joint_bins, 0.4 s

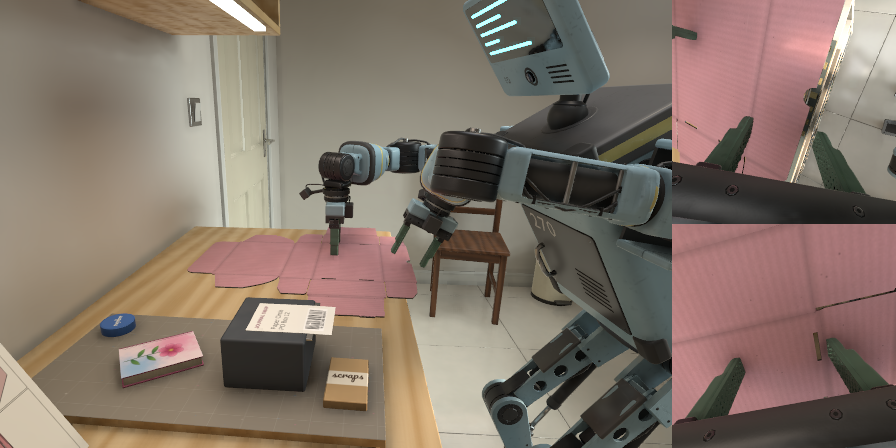R joints 116 40 -86 90 87 -91 56, 567 -230 865, 0 0 -100, -11 -99 0, 90. L joints 130 -2 -99 111 72 -85 20, 400 -89 887, 42 -5 -91, -90 10 -42, 66. Torso joints 356. Base. Camera 626 797 1228, -6 -96 -29, -100 5 1

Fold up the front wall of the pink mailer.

128 128 128 128 128 128 128 209 120 129 120 115 119 136 118 153 128 128 128 128
